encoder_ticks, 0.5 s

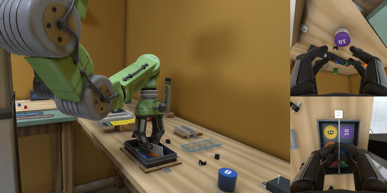R joints -34 -42 69 78 109 151 -34, 318 -75 43, -4 -19 -98, -100 -4 5, 0, tips 19 -4 146, 18 7 146, -18 7 146, -18 -5 145. L joints 59 -46 54 104 156 105 39, 291 470 80, 35 29 -89, -63 78 0, 55, tips 18 36 147, 18 -35 146, -18 -35 146, -18 35 146. Torso joints 713. Base. Camera -37 -668 333, 48 86 -19, 88 -48 4
1656,1571,2837,2940,3287,3765,1666,0,19,-4,146,18,7,146,-18,7,146,-18,-5,145,2716,1528,2658,3237,3820,3243,2491,55,18,36,147,18,-35,146,-18,-35,146,-18,35,146,713,0,0,2048

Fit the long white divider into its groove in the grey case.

1680,1544,2836,3000,3319,3759,1661,0,19,17,134,18,-23,127,-18,-23,127,-18,23,128,2716,1528,2658,3237,3820,3243,2491,55,18,35,146,18,-36,146,-18,-36,146,-18,36,146,713,0,0,2048
